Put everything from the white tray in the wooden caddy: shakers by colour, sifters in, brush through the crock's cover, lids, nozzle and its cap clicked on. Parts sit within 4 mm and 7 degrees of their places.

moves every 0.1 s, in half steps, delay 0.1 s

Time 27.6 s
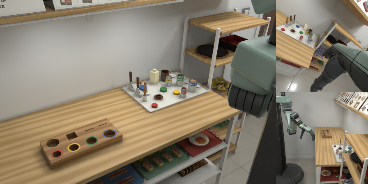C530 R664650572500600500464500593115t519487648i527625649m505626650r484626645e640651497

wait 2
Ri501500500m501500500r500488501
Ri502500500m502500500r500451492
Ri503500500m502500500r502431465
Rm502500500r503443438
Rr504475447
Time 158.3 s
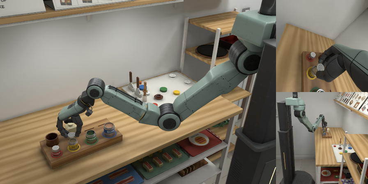C530 R423697495500600500400500506029t519530649i531577650m508579650r487550574e532675499

hold
hold
R502500499
R504500500
hold
R500498500
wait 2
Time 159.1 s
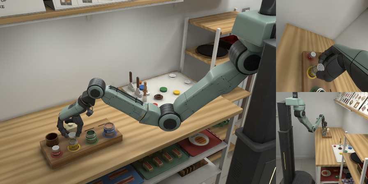C530 R424697495500600500400500507029t519530649i531577650m508579650r487550574e532676499

R502504499503500501500
R501510497507500500500
R500514496507500500500
R500516496506500499500
R501518497
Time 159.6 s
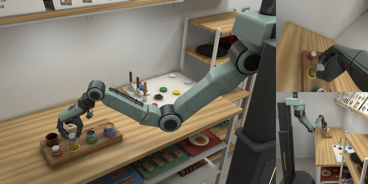C530 R423698495499600504400499507029t519530649i531577650m508579650r487550574e533676498

R502520499
R501520502
R500518500
R500512500
hold
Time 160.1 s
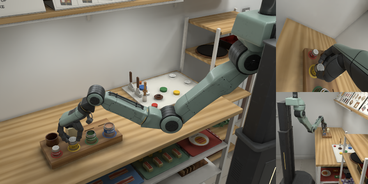C530 R424704495500600506400500507029t519530649i531577650m508579650r487550574e534677497

Rt501506499i500498500m500496498
hold
Rm500497499
Rt500502500i500499500m500499500
Rt499500500i500500499m500500501
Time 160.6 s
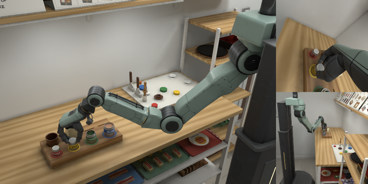C530 R424704495500600506400500507029t520530649i531577650m508578650r487550574e534678497

Rt499500500i500501500m500501500
Rt500499500
Ri500502500m500501500
Rt500498500i500502500m500502500
Rt500495500i500507500m500507500r500500501
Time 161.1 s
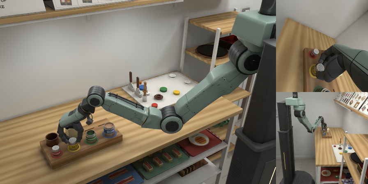C530 R424704495500600506400500507033t519528649i531579650m508580650r487550574e534678497

Rt500492500i500510500m500510500r500499503
Rt500491500i500512500m500511500r500499504
Ri500509500r500499504
Rt500497500r500500503
Rt501500500
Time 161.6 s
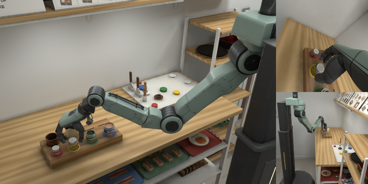C530 R424704495500600506400500507056t519518649i531593650m508593650r487548578e534678497

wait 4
R500498500
R500496500
R503484501
R503468501500502500500
R517454513501508502500
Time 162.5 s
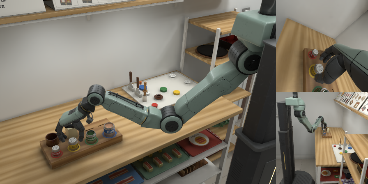C530 R424702495500600506400500507057t520518649i531594650m508594650r487549579e534677497

R538448529500512500500
R559460544499514498500
R571474558500516500500
R581490566500516500500
R583500565499514498500
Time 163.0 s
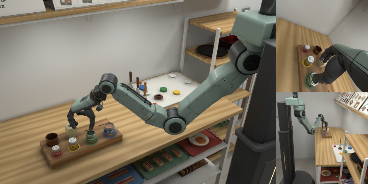C530 R438691506499600506402498519057t520518649i531594650m508594650r487549579e539681500

R584506564499514498500
R584506564499514498500
R584508567500512496500
R582508568501512497500
R579508570499514498500
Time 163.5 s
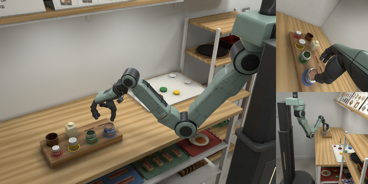C530 R461693524499600505405498531057t520518649i531594650m508594650r487549579e554691506

R579508570499514498500
R578506572501514497500
R576508573501514497500
R574508574499514498500
R573506576499514498500
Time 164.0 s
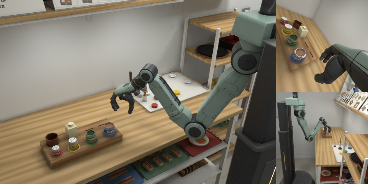C530 R482694544500600504410498544057t520518649i531594650m508594650r487549579e568697511

R571506577499514498500
R570508579502514499500
R569506580502512499500
R566506580499512498500
R564506581500514500500
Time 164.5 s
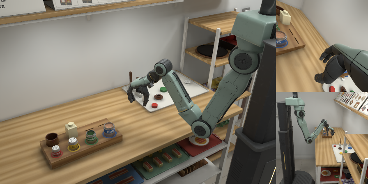C530 R501696566500600503416498555057t520518649i531594650m508594650r487549579e578700516

R565506582502514499500
R564506581502514499500
R564506581500514500500
R565506582500514500500
R563506583502514499500
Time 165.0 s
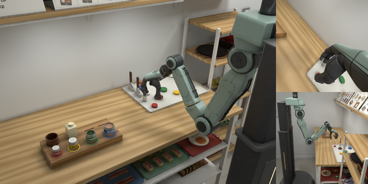C530 R519698589500600502424498565057t520518649i531594650m508594650r487549579e584700522

R562506582502514499500
R564506581499514498500
R564504581500514500500
R564504581502512499500
R564506581502514499500
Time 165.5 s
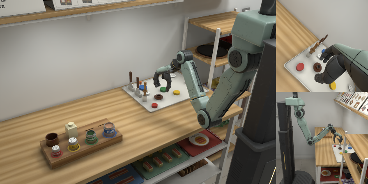C530 R537699612500600501433499574057t520518649i531594650m508594650r487549579e588698531

R562506582500514500500
R562506582500514500500
R564506581502514499500
R564506581502514499500
R564504581502514499500
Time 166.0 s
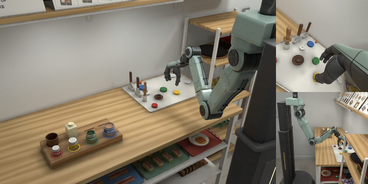C530 R555701635500600500444500583057t520518649i531594650m508594650r487549579e592694543

R565504582502514499500
R562506582502512499500
R562506582503512501500
R562506582503514501500
R560510578500514500500
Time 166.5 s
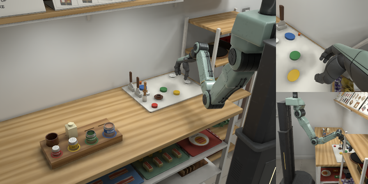C530 R573703658500600500454500589057t520518649i531594650m508594650r487549579e598687556

R557514573500514500500
R543522556502512499500
R525532534503508498500
R511534514
R502528503503502501500
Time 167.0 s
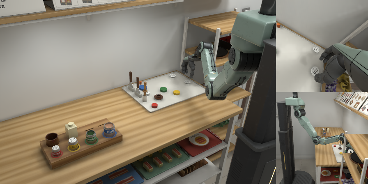C530 R585709673500600499463501593057t520518649i531594650m508594650r487549579e602680566

R497520499
R497512499
hold
hold
hold
hold
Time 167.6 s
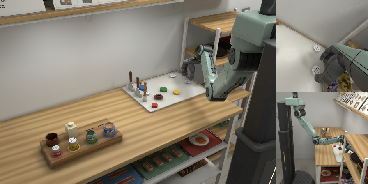C530 R585713673499600500464499593057t520518649i531594650m508594650r487549579e602681565

hold
R498502501
hold
hold
R500512500
R500526500
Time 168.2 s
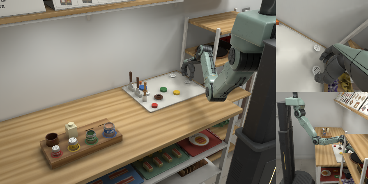C530 R585713674499600501464499593057t520518649i531594650m508594650r487549579e602681565

R499534498
R501534497
R500528500
R500520500
R500510500
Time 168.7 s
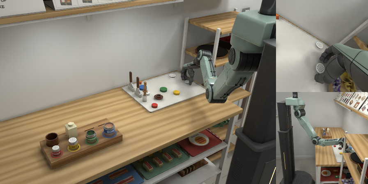C530 R585722673499600500464500593057t520518649i531594650m508594650r487549579e602683563

hold
Rt499500500
Rm500501500
Rt499503500i500498500m500498500
Rt500506500i500495500m500494500
Ri500495500
Rt500505500i500494500m500494500
Rt500505500i500494500m500494500
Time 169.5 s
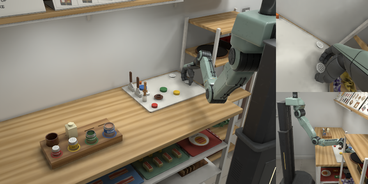C530 R585722673499600500464500593049t520521649i531590650m508589650r487549579e602683563

Rt500505500i500494500m500494500
Rt500506500i500494500m500494500
Rt500507500i500494500m500494500
Rt500502500i500494500m500499500
Rt500502499i499494500m500500499
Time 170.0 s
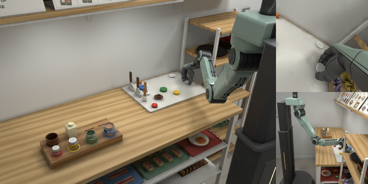C530 R585722673499600500464500593037t520525650i531580650m508581651r487549579e602683563

Rt500508498i499498499m500496498
Rr500500497
R500500500
R497484495r500500496
R492466486500496500500r500500497
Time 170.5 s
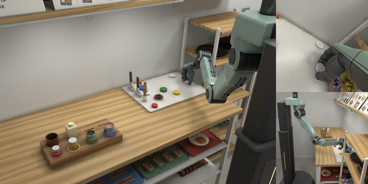C530 R585722673499600500464500593035t520525649i531579650m508580650r487549577e602683563

R479462464500492500500
R464468440500488500500
R454474423499486498500
R449478414499484498500
R447482411498484501500r500501499
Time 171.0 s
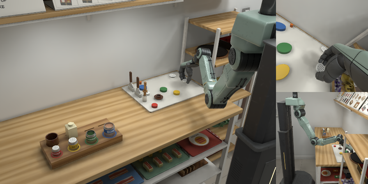C530 R578714661500600501456499590035t520525649i531579650m508580650r487549574e600688555

R448486408498486501500
R446486409497486499500
R444486410497486499500
R442486414497486502500
R440486415497486502500
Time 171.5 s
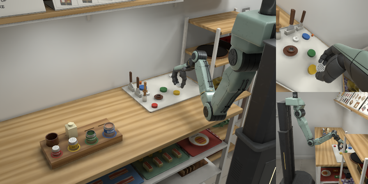C530 R563709636500600502444499583035t520525649i531579650m508580650r487550573e597696540

R438486416497484499500
R436486415497484499500
R435486418498486501500
R431486420498486501500
R430486421498486501500
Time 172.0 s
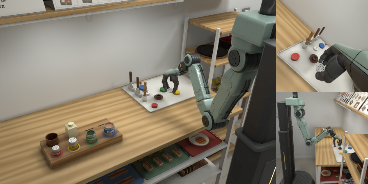C530 R546705612500600501434499575035t520525649i531579650m508580650r487550573e593700528

R429486423498486501500
R427486424497484502500
R427486424497484502500
R427486427498486501500
R425486428498486501500
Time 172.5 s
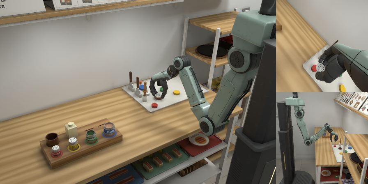C530 R526701590500600501424499565035t520525649i531579650m508580650r487550573e589701521

R424484427498486501500
R424484427498486501500
R425486428498486501500
R427486427498486501500
R427484427498486501500
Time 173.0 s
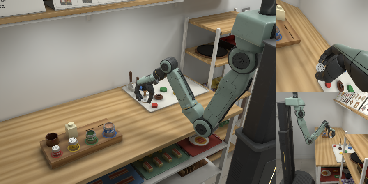C530 R505697570500600500416500554035t520525649i531579650m508580650r487550573e581700519

R425484428498484501500
R425486428498484501500
R425486428499486503500
R427486427501486502500
R427486427500486500500
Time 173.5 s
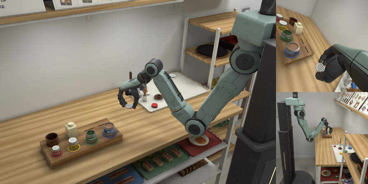C530 R484693549500600500409500542035t520525649i531579650m508580650r487550573e569697516

R426484430498486501500
R426484430499486503500
R427486427499486503500
R427486427498486501500
R427486427498486501500
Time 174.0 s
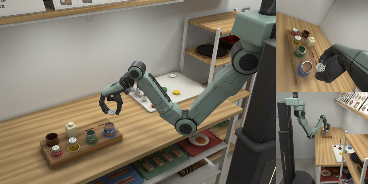C530 R464689529500600500404500529035t520525649i531579650m508580650r487550573e554691511

R426488430499486503500
R432494436499486503500
R443504443499486503500
R462520464499490503500
R482534485
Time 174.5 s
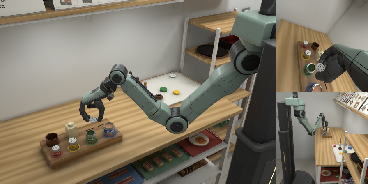C530 R445687510500600500401500516035t520525649i531579650m508580650r487550573e542684504

R496536498
R501528502
R501518502
hold
R500502500
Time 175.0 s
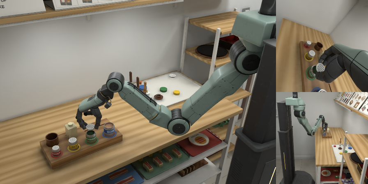C530 R442695507500600500401500514035t520525649i531579650m508580650r487550573e545686503

hold
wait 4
R503500501
hold
hold
hold
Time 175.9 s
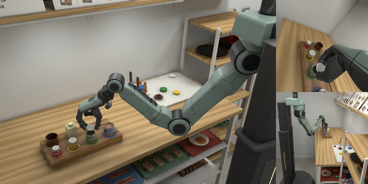C530 R443695508499600500401499514035t520525649i531579650m508580650r487550573e545686503

R499512498
R498522497502500499500
R498524497
R499524498
R501522502
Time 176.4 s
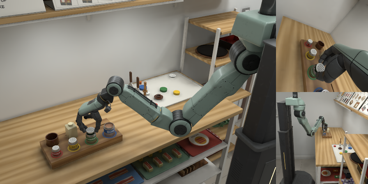C530 R442700507500600501401500514035t520525649i531579650m508580650r487550573e546687503

R501518502
R500510500
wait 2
Rt500506500m500497500
Rt500502500i500499500m500499500
Rt500499500i500501500m500500499
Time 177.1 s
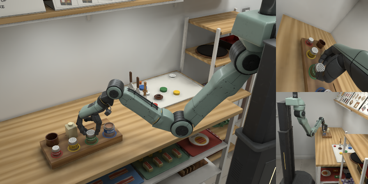C530 R442703507500600501401500514035t520525649i531579650m509581650r487550573e548688503

Rm500501500
Rt500499500i500501500m500501500
Ri500501500m500501500
Rt500497500i500503500m500503500
Rt500494500i500509500m500508500r500499502
Rt500492500i500512500m500511500r500499504
Ri500511500m500510500r500499505
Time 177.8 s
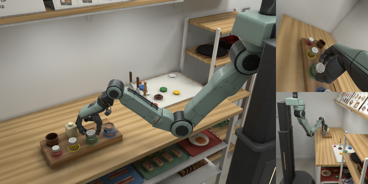C530 R442703507500600501401500514049t519519649i531587650m509588650r487549575e548688503

Rt500498500i500506500
Rr500500502
Rt500501500
Rr500500501
hold
R500498500
R501494502
R502480503500502500500
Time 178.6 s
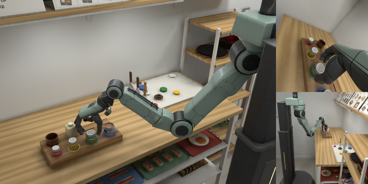C530 R442703507500600501401500514060t519517649i531595650m509596650r487548580e548688503

R507466512500506500500
R523464535500512500500
R541472562500520500500
R551480579500524500500
R555486588499524498500
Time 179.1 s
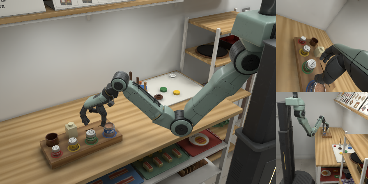C530 R449695517499600501403499526060t519517649i531595650m509596650r487548580e548688505

R556492590501524497500
R556494590502524499500
R558494591502524499500
R558494591501522497500
R558494591501522497500
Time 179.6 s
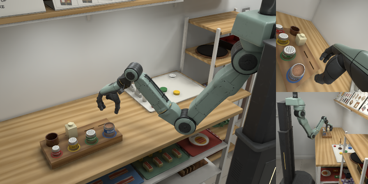C530 R464692542499600501412499547060t519517649i531595650m509596650r487548580e555691513

R556494590500524500500
R557494589500524500500
R557494589502522499500
R556492590502522499500
R556492590501524497500
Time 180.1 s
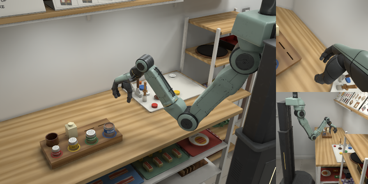C530 R480691567499600500424499565060t519517649i531595650m509596650r487548580e561693521

R556494590501524497500
R557494589502524499500
R557494589502522499500
R557494589502522499500
R555494588502524499500
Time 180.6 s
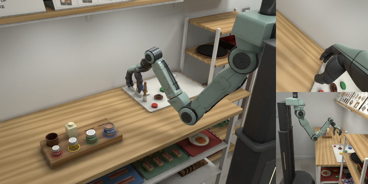C530 R496689593500600500440500580060t519517649i531595650m509596650r487548580e565692531

R555492588502524499500
R557492589502522499500
R557494589500522500500
R555492588500524500500
R555494588502524499500
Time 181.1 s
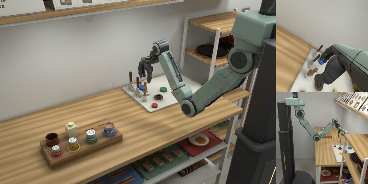C530 R512687618500600499460501592060t519517649i531595650m509596650r487548580e568688542

R557492589503522501500
R557492589503522501500
R556494587502524499500
R555494588502524499500
R555492588502522499500
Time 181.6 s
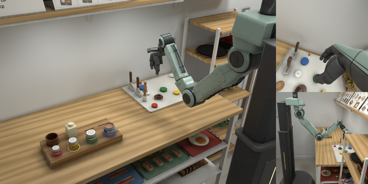C530 R527685643500600499481501598060t519517649i531595650m509596650r487548580e571682555

R556492590502522499500
R557492589503524501500
R557494589503524501500
R555494588503522498500
R555494588503524498500
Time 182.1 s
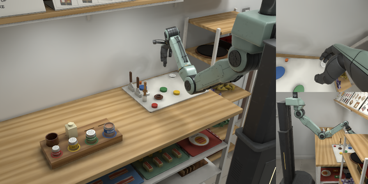C530 R543683668500600499503501600060t519517649i531595650m509596650r487548580e574672569

R555504588503526501500
R553518585503526501500
R543536572503528501500
R536550560504528500500
R525564546503526498500
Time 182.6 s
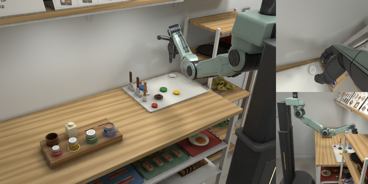C530 R558689691500600499529501596060t519517649i531595650m509596650r487548580e578657582

R516578530502524499500
R507578517503522501500
R504570507504516500500
R498554501
R496538498502502499500
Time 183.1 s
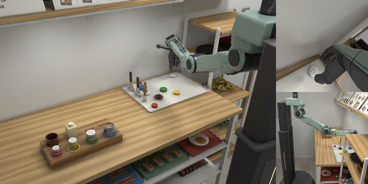C530 R562708697500600500546500589060t519517649i531595650m509596650r487548580e577650586

R496524498
R498512501
R498504501
hold
hold
hold
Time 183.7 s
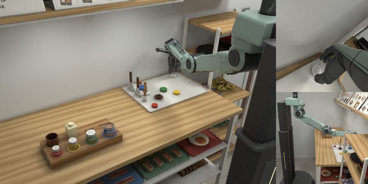C530 R561713697500600500547500588060t519517649i531595650m509596650r487548580e576649586

hold
R500502500
hold
R498500501
hold
hold
